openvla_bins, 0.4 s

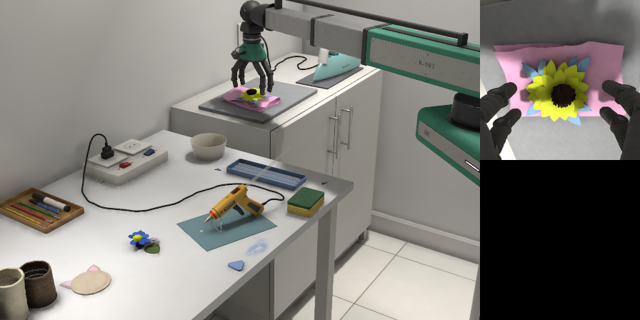R 41 -247 2150, 2 91 42, -74 -27 61, 101, tips 18 -59 147, 18 58 146, -18 59 147, -18 -59 147. Camera 1555, -2 -91 -42

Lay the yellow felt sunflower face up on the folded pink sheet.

128 99 114 128 128 128 205 128 128 128 128 128 128 128 128 128 128 128 128
